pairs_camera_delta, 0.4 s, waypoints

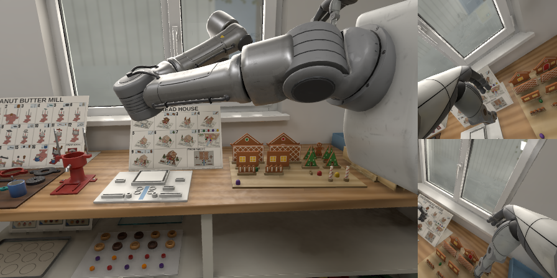R 385 -369 855, -28 88 38, -20 -44 87, 104, tips 9 -10 133, 25 112 135, 7 113 135, -11 113 131. L 50 -176 910, 2 96 28, 10 28 -95, 53, tips 13 -17 134, 26 -86 135, 6 -86 135, -10 -43 71. Base. Camera 1281, -2 -96 -27

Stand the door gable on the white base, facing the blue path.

R: position x=+0 y=-2 z=-1 rotation rx=+0.1 ry=-0.1 rz=+0.2 | L: position x=+113 y=+39 z=+84 rotation rx=+1.5 ry=+2.9 rz=+0.9 grip=-20 thumb thumb_x=+1 thumb_y=-10 thumb_z=+0 index index_x=+0 index_y=+11 index_z=+0 middle middle_x=+0 middle_y=+12 middle_z=+0 ring ring_x=+0 ring_y=+0 ring_z=+0 | base forward=+0 left=+0 turn_left=+0.0
